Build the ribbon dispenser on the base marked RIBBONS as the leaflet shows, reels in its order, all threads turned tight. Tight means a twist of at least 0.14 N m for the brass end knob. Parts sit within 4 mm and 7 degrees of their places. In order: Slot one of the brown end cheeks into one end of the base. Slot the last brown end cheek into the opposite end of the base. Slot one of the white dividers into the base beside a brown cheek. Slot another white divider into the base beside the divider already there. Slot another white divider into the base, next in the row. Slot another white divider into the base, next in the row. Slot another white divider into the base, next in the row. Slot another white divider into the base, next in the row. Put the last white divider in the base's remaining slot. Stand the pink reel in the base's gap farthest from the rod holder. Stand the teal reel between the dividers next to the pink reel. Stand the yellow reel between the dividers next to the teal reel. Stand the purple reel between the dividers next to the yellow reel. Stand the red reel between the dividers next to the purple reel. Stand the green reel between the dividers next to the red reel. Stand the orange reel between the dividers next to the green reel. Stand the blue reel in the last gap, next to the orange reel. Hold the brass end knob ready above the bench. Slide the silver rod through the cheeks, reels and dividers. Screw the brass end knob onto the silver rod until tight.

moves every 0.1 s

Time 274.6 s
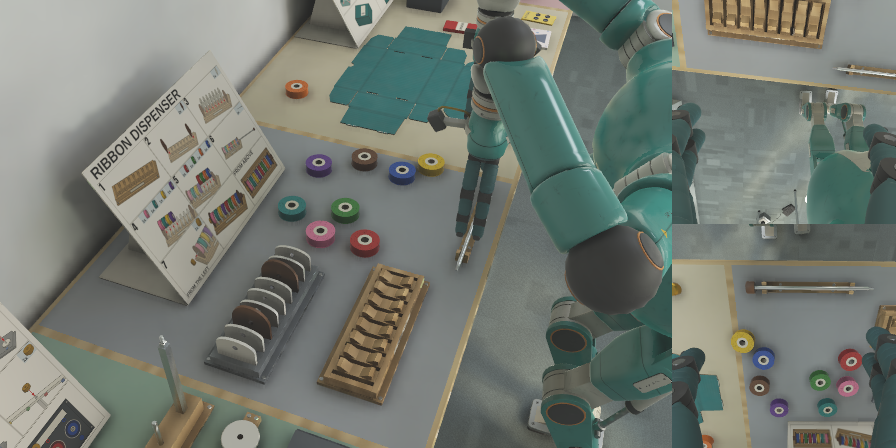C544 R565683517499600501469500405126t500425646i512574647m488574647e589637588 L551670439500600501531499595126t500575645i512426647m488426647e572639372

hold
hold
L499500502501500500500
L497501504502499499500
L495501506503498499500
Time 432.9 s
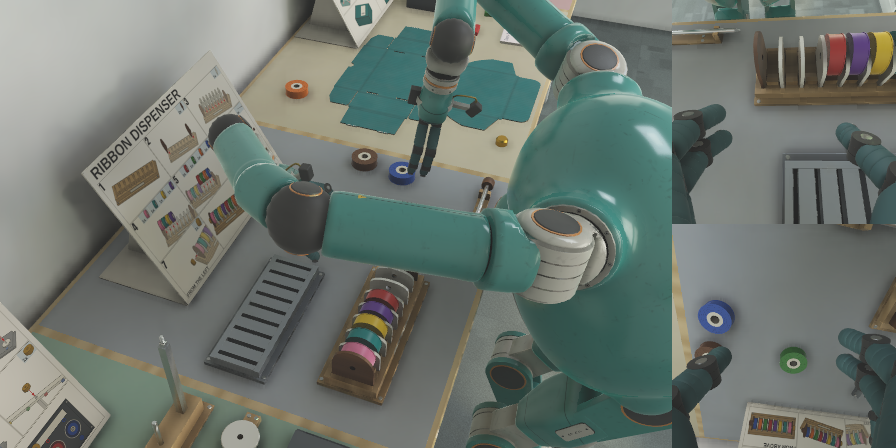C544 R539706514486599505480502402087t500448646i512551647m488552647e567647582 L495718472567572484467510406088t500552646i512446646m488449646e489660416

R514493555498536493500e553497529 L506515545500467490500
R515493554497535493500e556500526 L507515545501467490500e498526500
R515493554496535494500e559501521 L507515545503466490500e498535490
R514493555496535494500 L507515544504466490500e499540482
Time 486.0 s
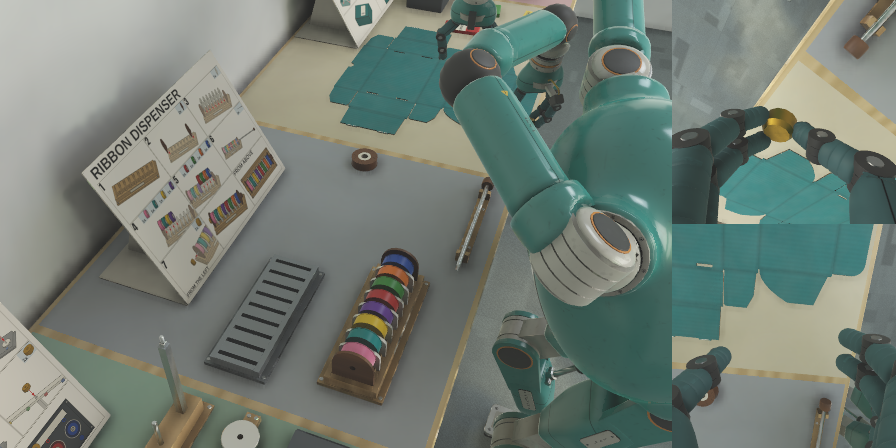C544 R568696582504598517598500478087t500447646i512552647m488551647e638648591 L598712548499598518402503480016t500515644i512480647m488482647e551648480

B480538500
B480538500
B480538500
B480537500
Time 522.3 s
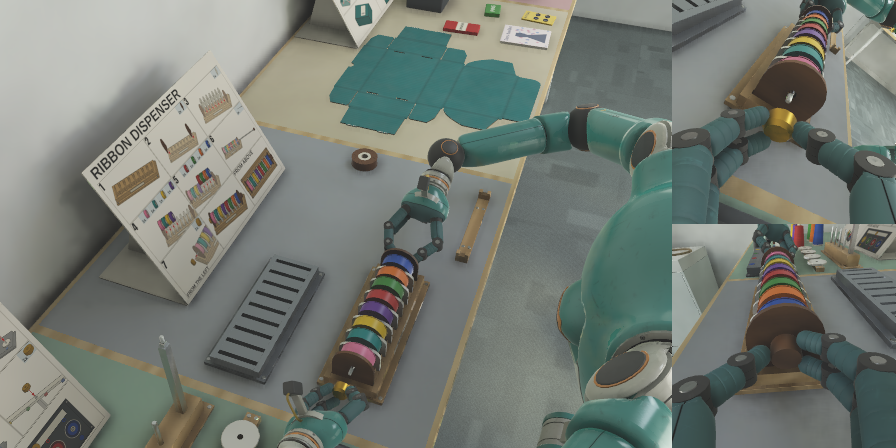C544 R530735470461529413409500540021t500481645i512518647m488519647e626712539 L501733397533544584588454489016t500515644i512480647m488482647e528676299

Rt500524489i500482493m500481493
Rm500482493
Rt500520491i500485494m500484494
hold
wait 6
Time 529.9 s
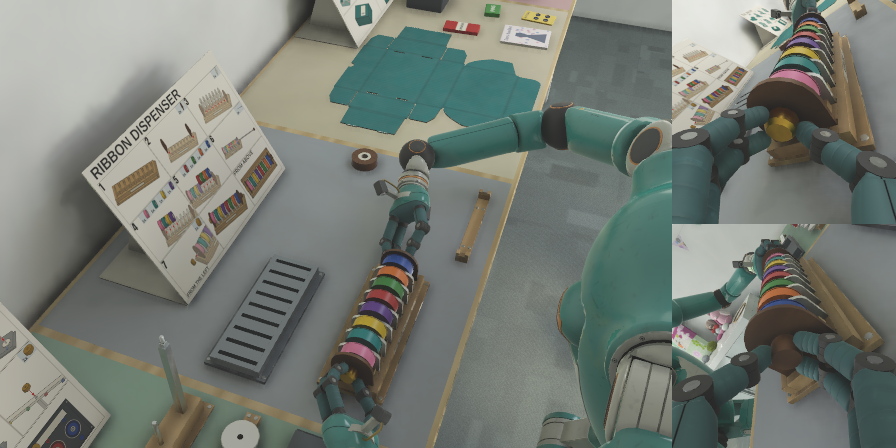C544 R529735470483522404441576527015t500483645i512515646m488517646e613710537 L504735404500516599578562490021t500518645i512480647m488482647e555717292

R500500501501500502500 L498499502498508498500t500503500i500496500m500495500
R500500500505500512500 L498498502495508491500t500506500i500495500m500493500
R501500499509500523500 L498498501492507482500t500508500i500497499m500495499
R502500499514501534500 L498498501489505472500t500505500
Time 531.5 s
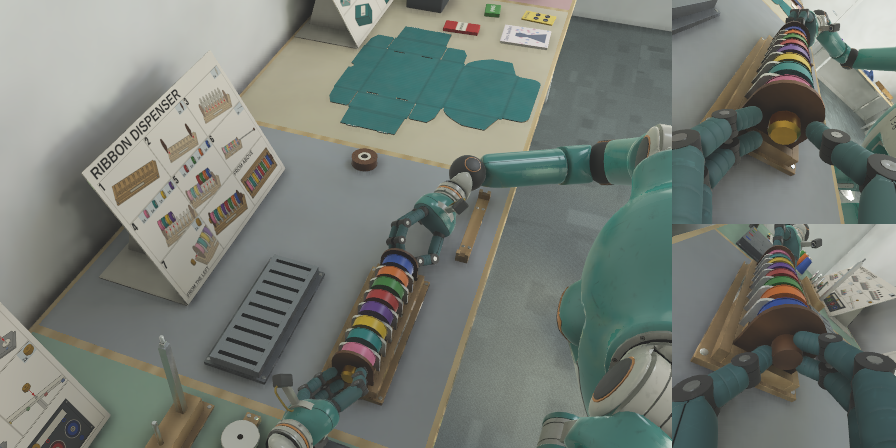C544 R530736470443518420436429530015t500484644i512515646m488517646e638727529 L503733405548527584576439477035t500527645i512475646m488475647e529705306

R501500501t500527486i500479491m500476489 L501501500t500489501i500511501m500511500
R501499502 L502500501i500511500m500506499
Rt500525487i500481492m500478490 L502500501501500501500t500494500i500506500m500506500
Rt500519491i500485494m500483492 Lt500495498i500504499m500505499
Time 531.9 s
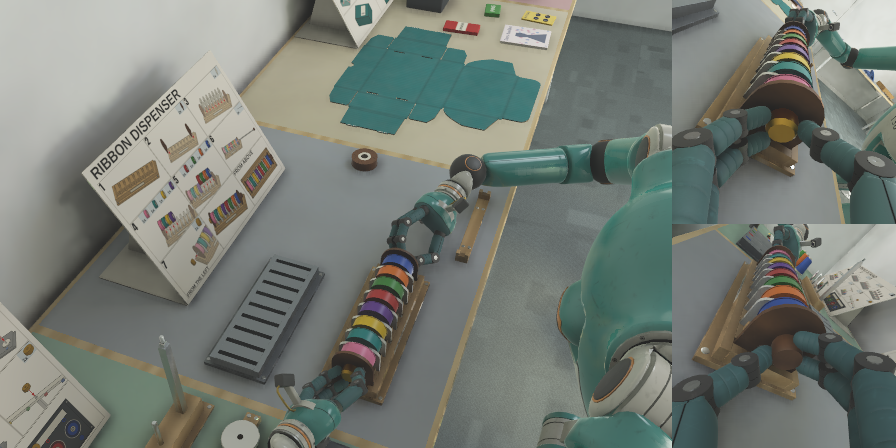C544 R530736470443518420435430530015t500484644i512515646m488517646e638727529 L503733405547527584576440477021t500519647i512482647m488481647e529705305

Ri500486495m500483493 Lt500486494i500511496m500512496
R500500500499500498500 L500500500500500502500t500484493i500513495m500513495
R500499500495500488500 L501500500504500509500t500485494i500512496m500511496
R499499500491500477500 L501500500508500519500t500484494i500512496m500512496
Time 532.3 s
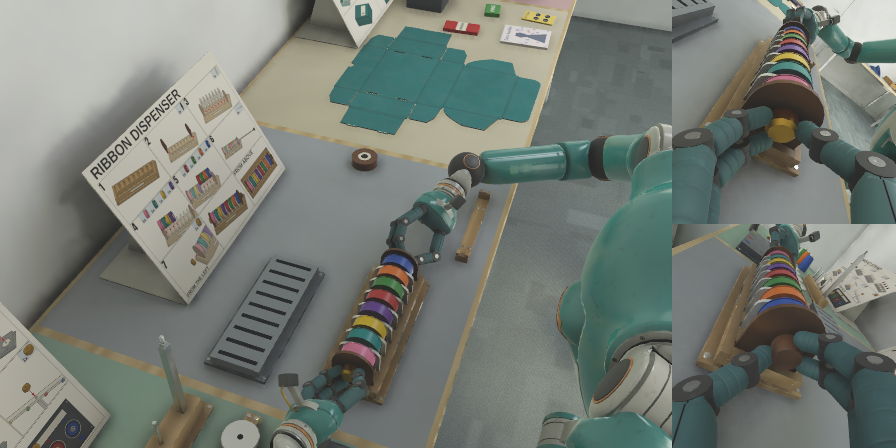C544 R530736470445521419428440533015t500484644i512516646m488517646e637725531 L504733405545528585582448474018t500518645i512483647m488483646e530705304

R498499499486500465500 L501500499512500529500t500484493i500513495
R498499498483500457500 L502500499515500536500t500482493i500514495m500514495
R497499499482500453500 L502501500516501539500t500481492m500515495
R497499499481500453500t500520491i500484494m500482492e470480509 L502501500516501539500t500480491i500516494m500516494
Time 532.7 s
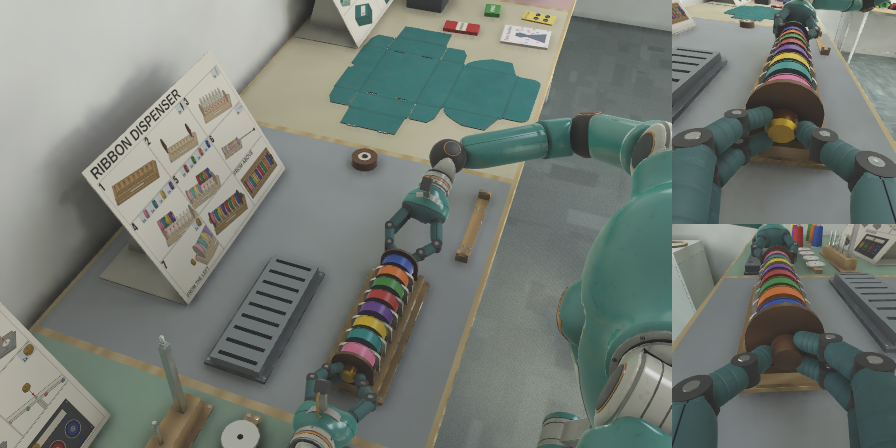C544 R530735470462530412409503541015t500484644i512516646m488517646e627715537 L504734405529529591595503469017t500518645i512483647m488483646e538709299

R496500498480500453500t500523489i500482493m500479491 L502501500516500539500t500479491m500517494
R496501498481500453500t500526486i500480491m500477489 L502501501516500539500e527525496
R497501498483500457500t500527486i500479491m500476489 L501501501515501536500m500516494
R497501497485500465500 L501501502513501530500t500480491
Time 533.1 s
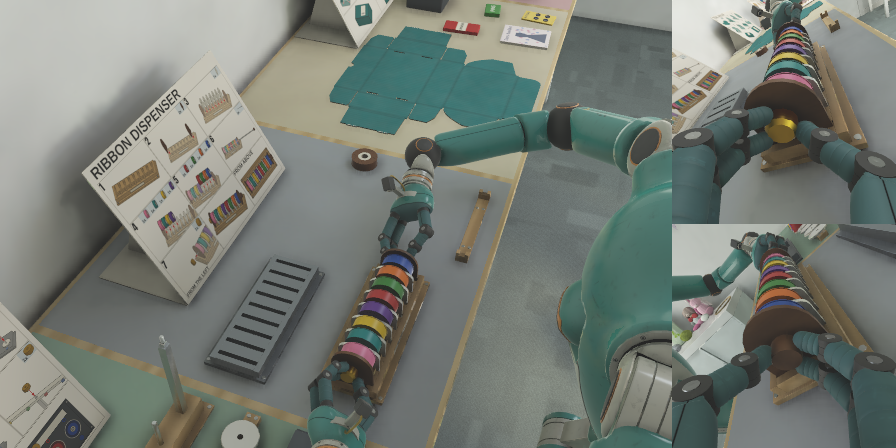C544 R529735470480524405433567531015t500484644i512515645m488516646e616711538 L504734404515520597577559476017t500518645i512483647m488484646e549719297

R498501497491500479500 L501501502508500517500
hold
hold
hold
Lt500490496i500508497m500508497
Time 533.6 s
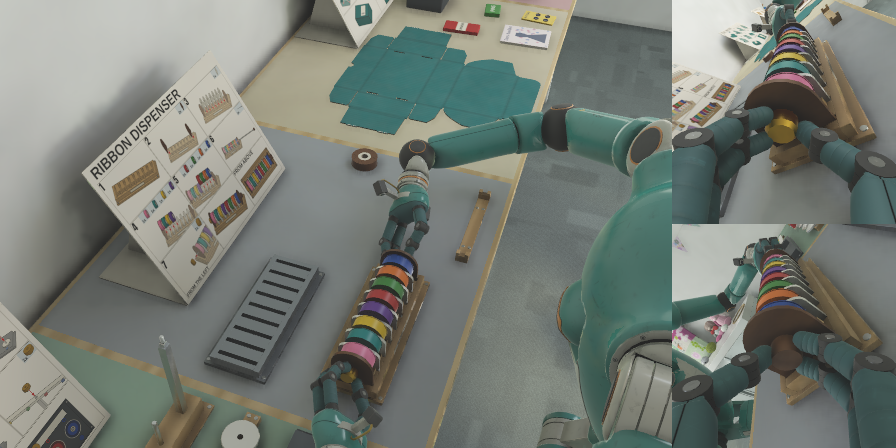C544 R529735470483522404442577528015t500484644i512515645m488516646e613711537 L504734404512517598571567479017t500518645i512483647m488484646e553723298

R499501497500500503500 L501500502499501498500t500499500i500501500m500501500
R500501497505499512500 L500500502496501490500t500501500i500498500m500499500
R501501498510500524500 L500499503492501480500t500502500i500497500m500497500
R502501498514500536500e519501504 L500499503488500469500t500503499i500496500m500496500e475474497
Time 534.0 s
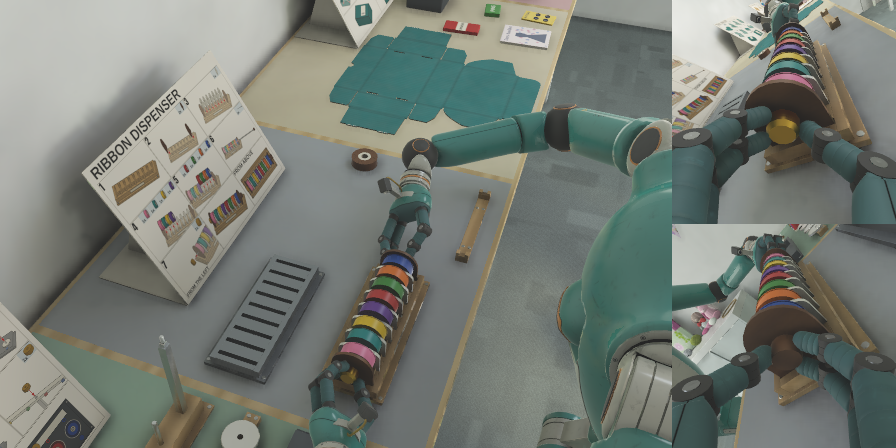C544 R529735470479525406430563533015t500484644i512515645m488516646e615711537 L504734405516521596580555475022t500521646i512482647m488481647e550720297

R503501499518500543500 L500498501485500463500t500504499i500495500m500495500
R503501499520500547500 L498498500484500460500t500504500m500496500
R503501500520500548500 L498499500484500460500t500502500
R502502500519500548500 L498500501484500460500e475482512
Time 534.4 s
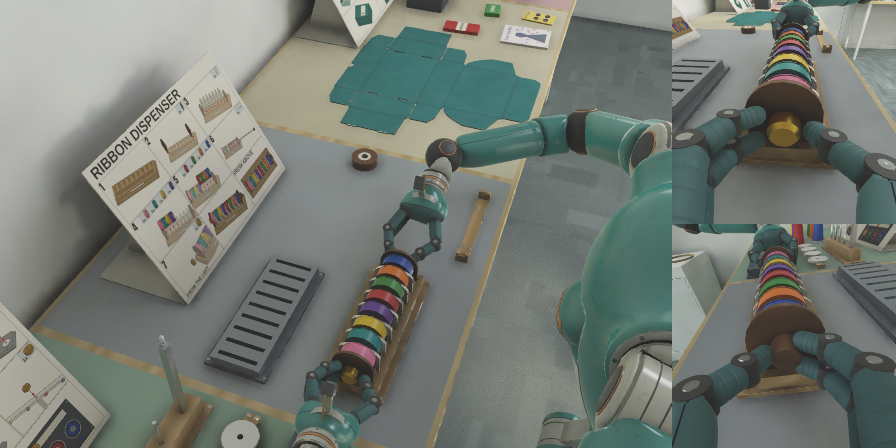C544 R530735470460529413409496541015t500484644i512515645m488516646e627715537 L504734405531529591595497469031t500525645i512477647m488477647e538709299

R502502501519500547500 L498500501484500461500
R502502501518500542500e524524484 L498500500485500465500
R502501501515500535500 L499500500488500471500
R501501501509500521500 L499500501493500483500
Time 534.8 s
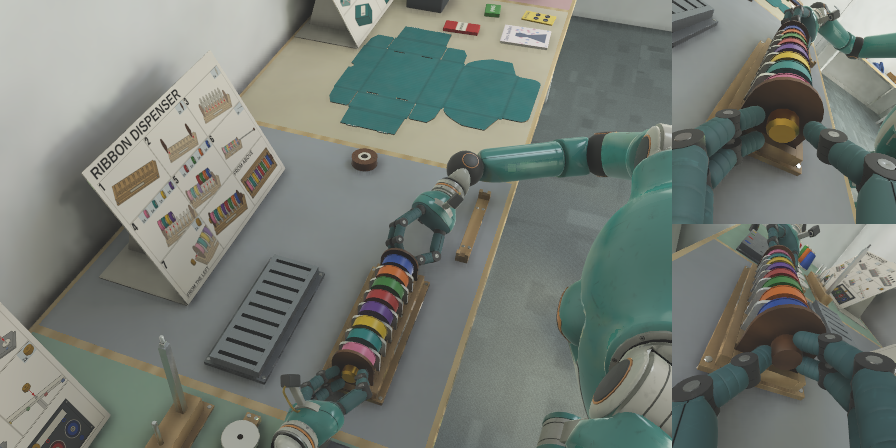C544 R530736470444520420431435531015t500484644i512515645m488516646e637725531 L503733405546528584579444475031t500525645i512477647m488476647e530705304

R500500500503500508500 L500500501497500494500
Rt500525487i500481492m500478490
R500500500t500520491i500486495m500483493
Rt500519492 Lt500496500i500505500m500504500
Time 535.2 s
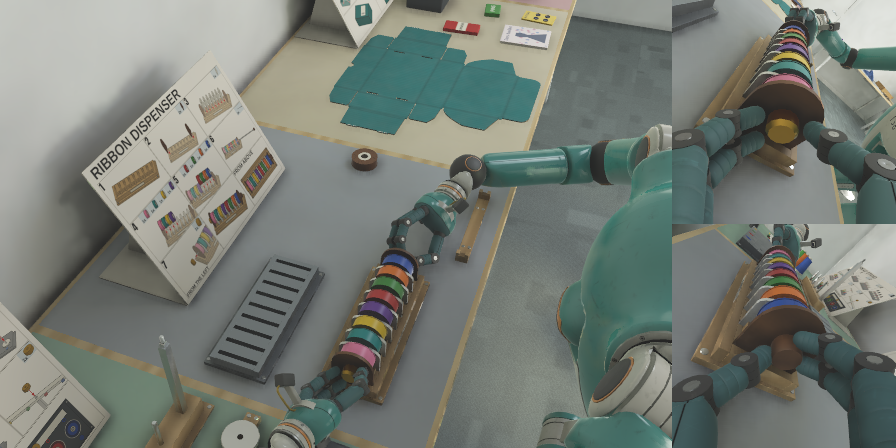C544 R530736470443518420436429530015t500484644i512515646m488517646e638727529 L504733405548527584576439477031t500525645i512477647m488476647e529705305

R500500499 Lm500505500
R499500498 L500500501t500495500i500505500m500505500
Lt500496500i500506500m500505500
R500500499500500499500 Lt500498500m500501500
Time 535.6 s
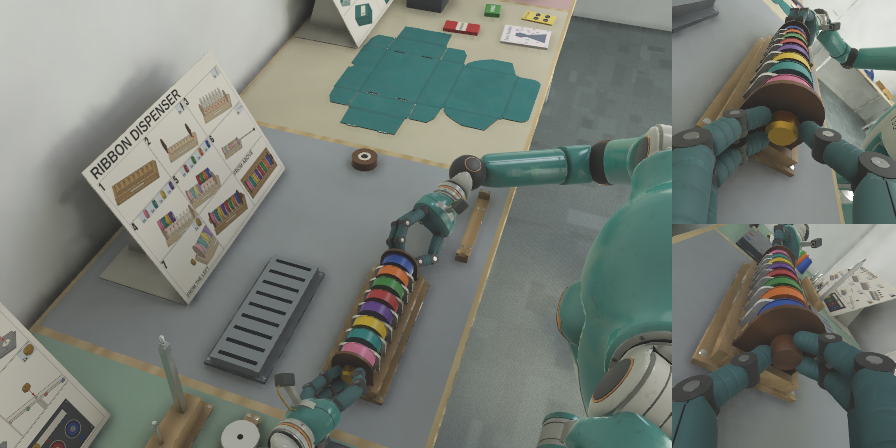C544 R530736470443518420436429530015t500483645i512515646m488517646e638727529 L503733405548527584576439477022t500520646i512482647m488481647e529705305

R500500500 L500500501501500501500t500491497i500507498m500508498
R500500500499500498500 L501500501501500502500t500481492i500514494m500515494
R499499499495500488500 L501500500504500510500t500479490i500515493m500517493
R499499499491500477500 L501499500508500519500t500479491i500516494m500517494
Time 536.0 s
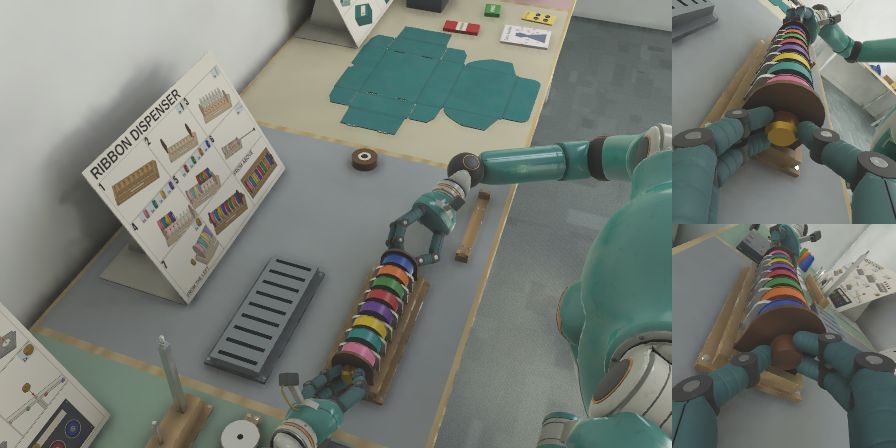C544 R530736470445520419430436532015t500483645i512515646m488517646e637725531 L504734405546528584580445475018t500518645i512484646m488482646e530705305

R499499499486500466500e481473519 L502499499512500529500i500516494m500517494
R498499499482501457500 L502500499515500536500t500479491i500517493m500518493
R497499500481501453500i500487495 L502501499516500539500t500478490i500518493m500519493e521510486
R497499500481500453500t500521490i500485494m500482492 L502501500516500539500t500477489i500519492m500520492
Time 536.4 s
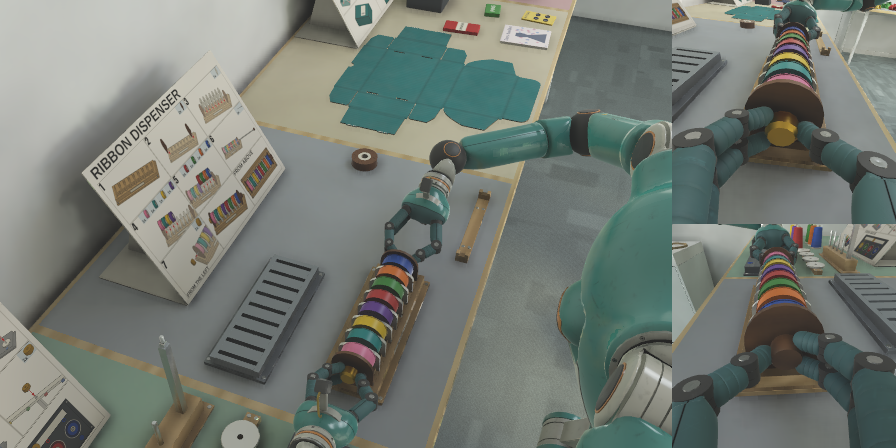C544 R530735470459529413409494541015t500483645i512515646m488517646e627714538 L504734405531530590595495469018t500518645i512484646m488482646e538708299

R497500500481500453500t500524488i500483493m500480491 L502500500516501539500
R498500500481500453500t500521490i500485494m500482492 L502501500516501539500t500478490i500518493m500519493
R498501500483500457500t500524488i500483493m500480490 L501501500515500536500t500477489i500519492m500520492
R498501500486500465500t500526486i500481492m500477489 L501501500512500530500e522524503
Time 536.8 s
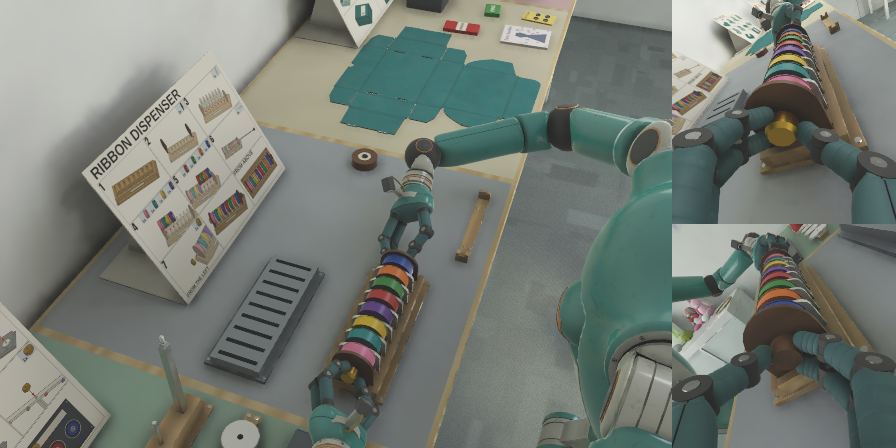C544 R529735470478525406429562533015t500484645i512515646m488516646e616711538 L504734405516521596581554475018t500518645i512484646m488482646e549719297

R498501499491500479500t500528485i500480491m500476489 L501501500507500517500
L500501500502500506500
R500500499i500480492
hold
Lt500482492i500515494m500515494
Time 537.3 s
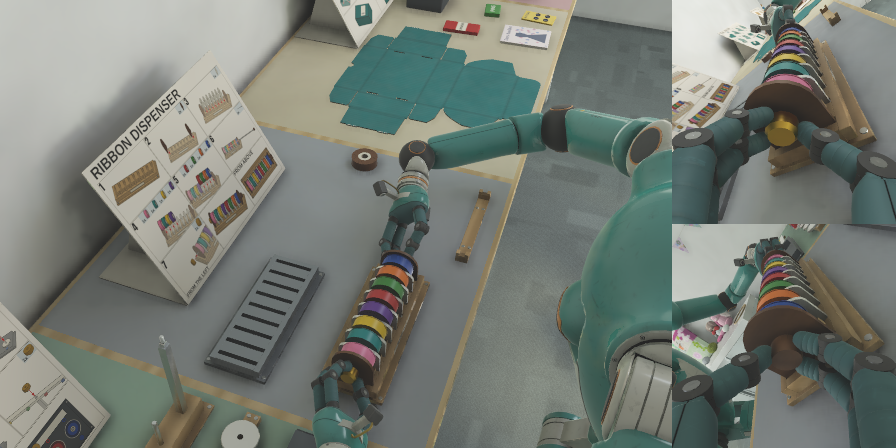C544 R529735470483521404442577527015t500484644i512515645m488516646e613711537 L504734405513518598571567478018t500518645i512484646m488482646e552723297

Lt500494498i500505499m500505499
R500500499501500503500 L500499500500500498500t500501500i500499500m500499500
R500500499505500512500 L500499500496500490500t500502500i500498500m500498500
R501500499510500524500e511497504 L500499501492500480500t500502500i500496500m500497500
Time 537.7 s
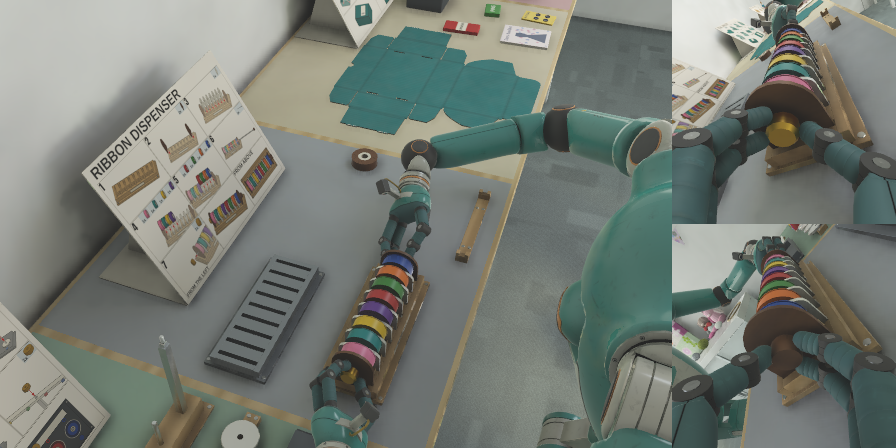C544 R529735470480524405433568531015t500484644i512515645m488516646e614711537 L504734405515520597578558476023t500521645i512482646m488480647e551721297

R502500498515500536500 L499499501488500471500t500502500i500496500m500497500
R502500499518500543500t500525487i500482493m500478490 L499499500485500464500
R503500499519500546500t500521490i500485494m500482492 L498499500484500461500t500502500e472472504
R503501499520500547500t500523489i500483494m500480491 L498499501484500460500t500501500i500498500m500499500
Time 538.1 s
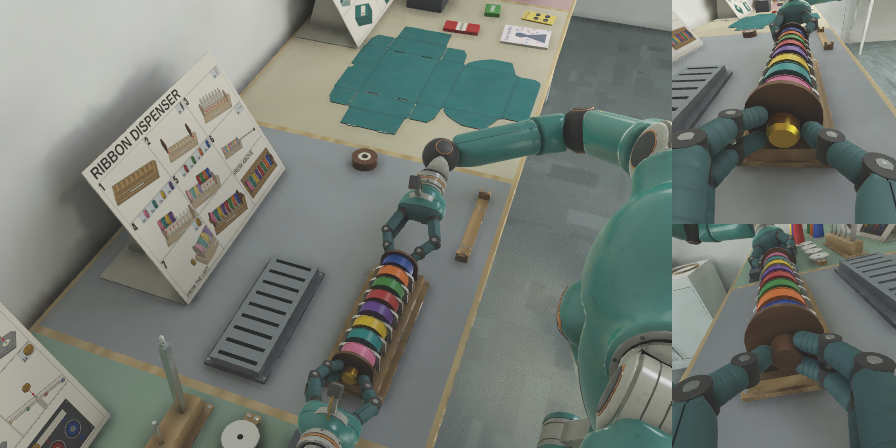C544 R530735469462529412409505541015t500484644i512515646m488517646e624713538 L504734405529529591595505469028t500523645i512479647m488478647e541711297

R502501500520500547500t500526486i500481492m500477489 L498499501484500460500i500498500m500499500
R502501500519500546500t500528485i500480491m500476489e527523488 L498500501484500462500t500501500
R502502500517500542500 L498500501485500465500
R501502501514500535500 L499500501488500471500i500499500
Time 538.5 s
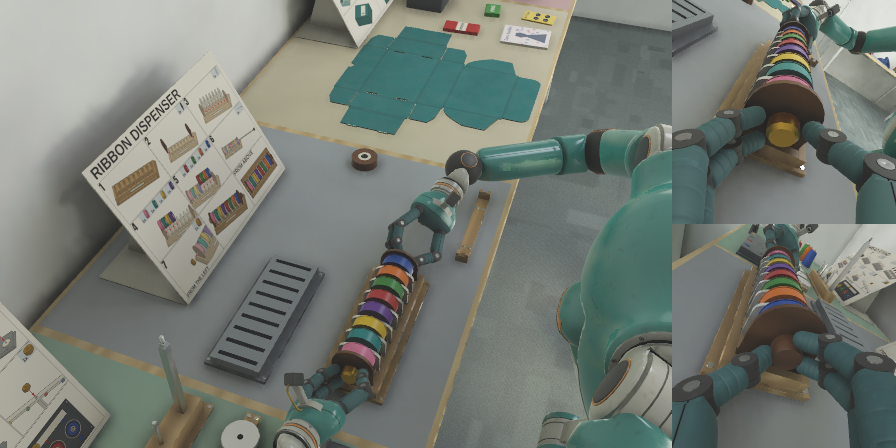C544 R530736470445521419428440533015t500484644i512515645m488516646e635723533 L504733405545528585581448474030t500524645i512477647m488477647e531706303

R500501501509500521500 L500500501493500483500
hold
Rt500525487i500482493m500478490 L500500500500500499500
Rt500520491i500486495m500482492
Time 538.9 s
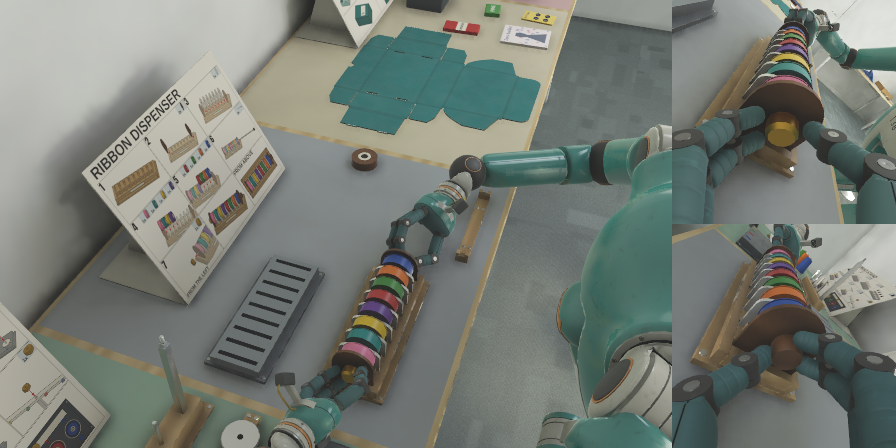C544 R530736470443518420436429530015t500484644i512515645m488516646e638727529 L504733405548527584576439476030t500524645i512477647m488477647e529706305

Rt500519492i500487496m500483493 Lt500497500i500504500m500505500
Rt500519491i500487495 L500500499t500496500i500505500
Lt500496500i500505500m500505500
L500500499t500496501i500505500m500501500
L500500500500500501500t500496500i500505500
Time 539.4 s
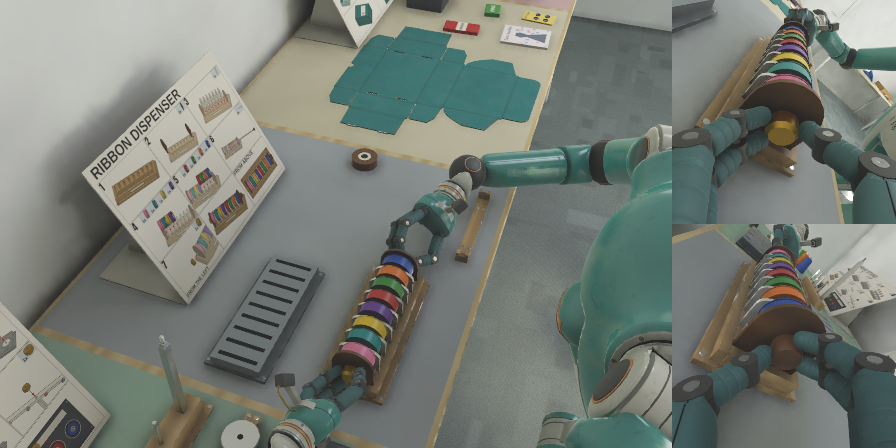C544 R530736470443519420435430530015t500483645i512515646m488517646e638727529 L504733405548527584576439476022t500520646i512482647m488480647e529706305

Lt500496499i500503499m500505498
R500500500499500498500 L500500500501500502500t500487494i500510496m500514495
R500499499495500488500 L500500499504500510500t500478489i500517492m500520492e503497495
R499499499491500477500 L501500499508500519500t500476488i500519492m500521492
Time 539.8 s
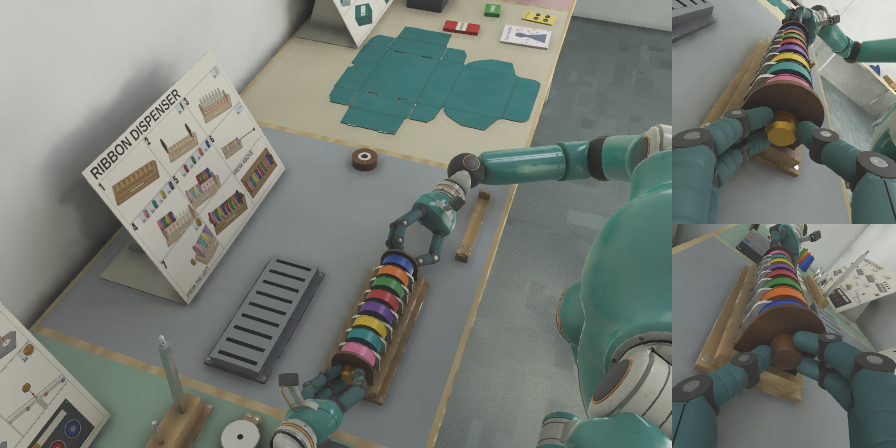C544 R530736469445521419427440533015t500483645i512515646m488517646e637725531 L503733405545528585582449474018t500518645i512484646m488482646e530705304

R499498500486500465500e481472519 L501500499512500529500t500476488i500519492m500521492
R499498500482500457500 L502500499515500536500t500475487i500520492m500522491
R498499501481500454500 L502500499516500539500i500520491
R497499501481500453500 L502501499516500539500t500473485i500522490m500524489
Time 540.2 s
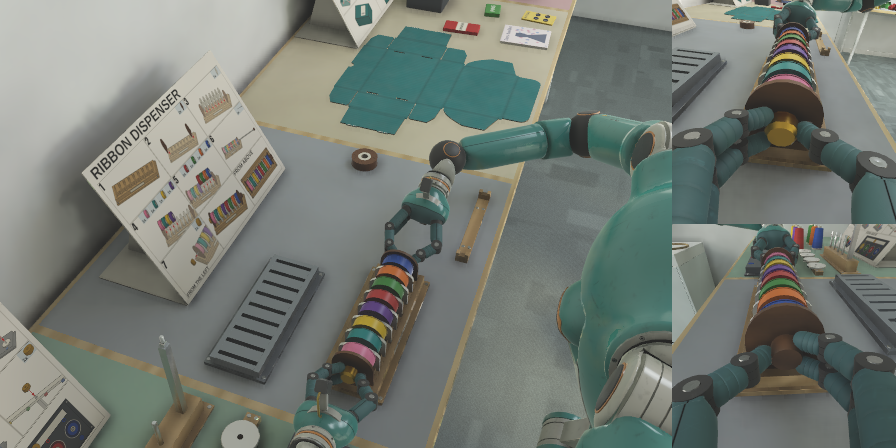C544 R530735470462529412409503540015t500484645i512515646m488517646e627715537 L504734405529529591595504469017t500517644i512484646m488482646e538708299

R497500501481500453500e471484505 L502501499516500539500e525519491
R498500501481500454500 L501501499516500539500
R498501501483500458500 L501501499514501535500
R498501500486500464500 L500501499512501530500
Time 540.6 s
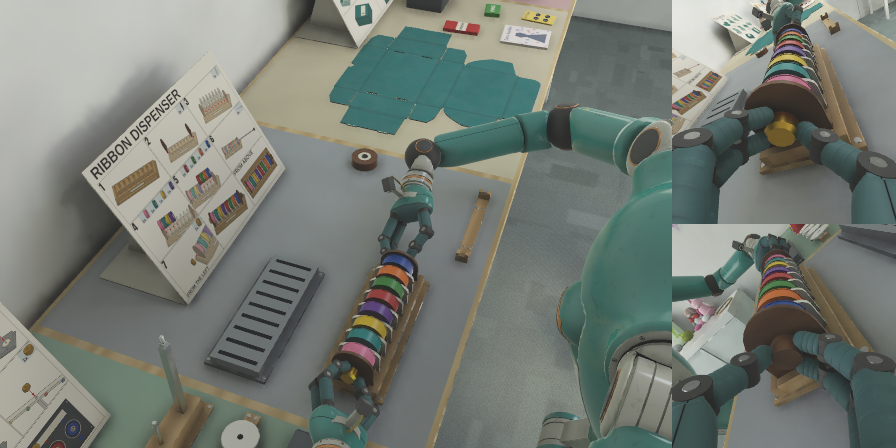C544 R529735470480523405433567531015t500483645i512515646m488517646e616711538 L504734405515520597578558476017t500517644i512484646m488482646e549719296

R499501500492500479500t500521490i500486495m500482492 L500501499507500518500
R500500500498500493500
R500500500500500499500t500520491i500487495
Rt500521490i500486495
Lt500479490i500517493m500519493
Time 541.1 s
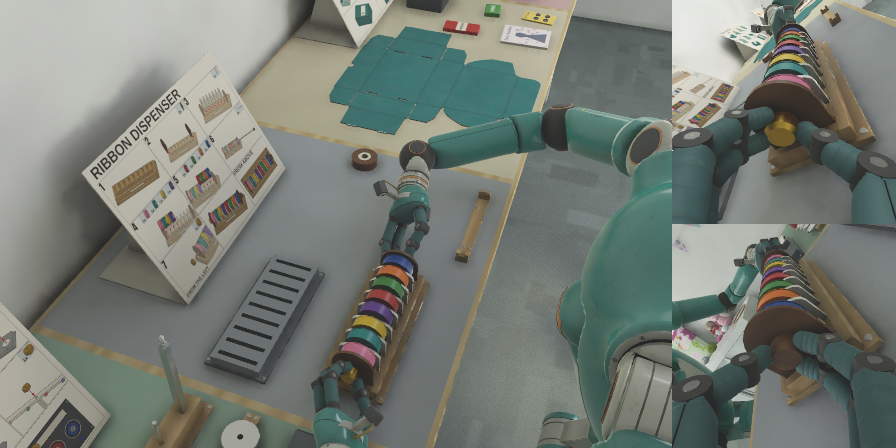C544 R529735470483521404442576527015t500484645i512515646m488517646e613711537 L504734405513517598571567479017t500517644i512484646m488482646e553723297

Rt500520491i500487495 Lt500493497i500506498m500507498
R500500499501500502500 L499499499499501498500t500501500i500499500m500499500
R500500499505500512500 L499499499496501490500t500502500i500498500m500498500
R501500499510500523500 L499499500492500480500t500502500i500496500m500496500
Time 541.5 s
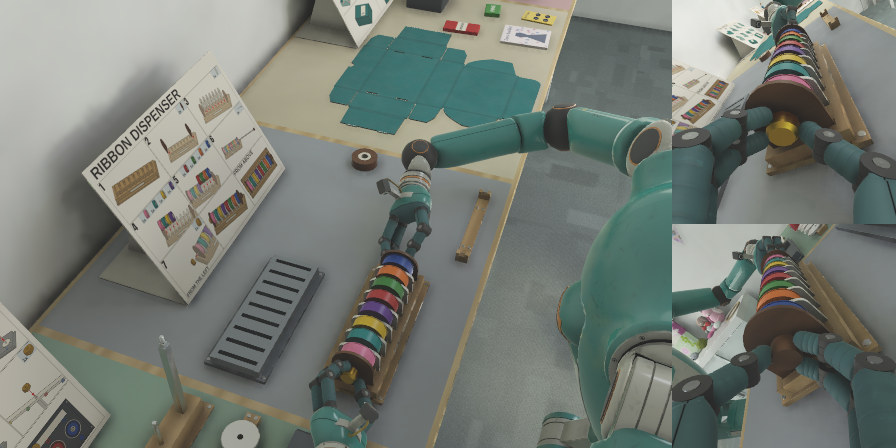C544 R529735470481523405436571530015t500483645i512515646m488516646e614711537 L504734405514519597575562477022t500520645i512483646m488480647e551721297

R502500499515500535500t500523489i500484494m500481491e518500504 L500499500488500470500t500502500e477472496
R502500499518500543500t500522490i500485495m500481492 L499499501485500464500
R502501499519499546500t500521490i500486495m500482492 L498499501484500461500i500498500m500498500
R502501499519500546500t500524488i500483494m500479491 L498499500484500461500t500501500i500498500
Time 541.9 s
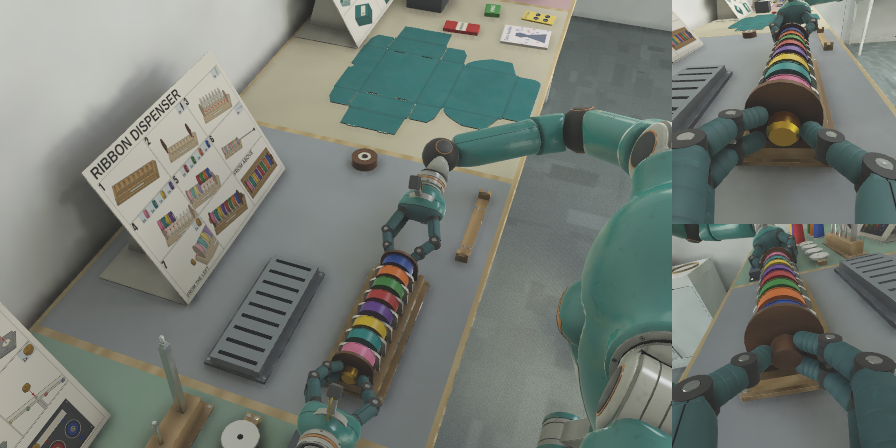C544 R530735470463529412409505540015t500484645i512515646m488516646e623713538 L504734405529528591595505469027t500522645i512479646m488477647e540710297

R502501499519500547500t500527486i500481492m500477489e528517492 L498499500484500461500t500501500
R502502499519500546500t500528485i500480492m500476489 L498500501484500461500i500498500
R501502499517500542500 L498500501485500464500t500501500
R501501500515500535500 L499500501487500470500
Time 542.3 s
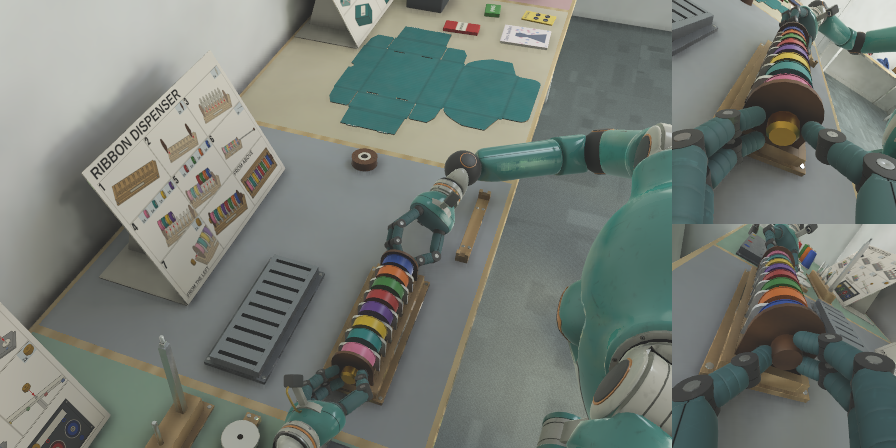C544 R530736469445521419428440533015t500484644i512515646m488517646e635723533 L503733405545528585581448474029t500523645i512477646m488477647e531706303

R501501500509500521500 L499500501492500483500t500501501i500499501
hold
Rt500522489i500484494m500480491
Rt500519491i500487495m500483492
Lt500495500i500505500m500504500
